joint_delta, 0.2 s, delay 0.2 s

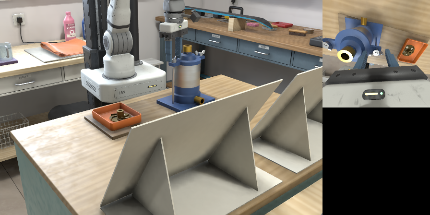R joints 0 11 105 0 64 -24, 521 2 207, 0 0 -100, 42 -91 0, 49. Torso joints 483. Camera 1540 -668 532, -79 48 -39, 52 85 0

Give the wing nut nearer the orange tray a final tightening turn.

R500500500500500500478
